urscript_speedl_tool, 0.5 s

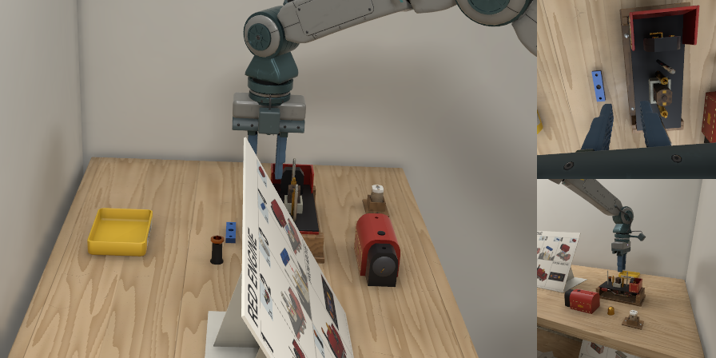R 22 561 1309, -1 100 0, 100 1 2, 31. Camera 1499, 2 40 91, 100 -5 0

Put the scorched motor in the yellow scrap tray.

speedl(in_tool([0.003, 0.077, -0.006, 0.00, 0.00, 0.00]), a=5)
rq_move(184)
